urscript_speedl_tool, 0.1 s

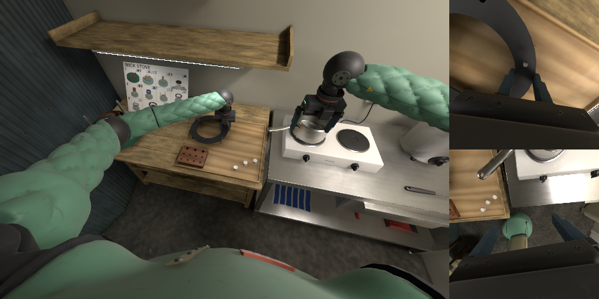R 303 432 421, 0 100 0, 100 0 -9, 110. L 2 717 694, 1 100 0, 100 -1 -3, 37. Base. Camera 1556, 0 80 60, 100 0 0

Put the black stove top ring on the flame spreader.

speedl(in_tool([0.000, 0.000, 0.000, 0.00, 0.00, 0.00]), a=5) # right
rq_move(0) # right
speedl(in_tool([-0.038, -0.135, -0.162, 0.00, 0.00, 0.00]), a=5) # left
rq_move(255) # left
set_base([0.000, 0.000, 0.00])
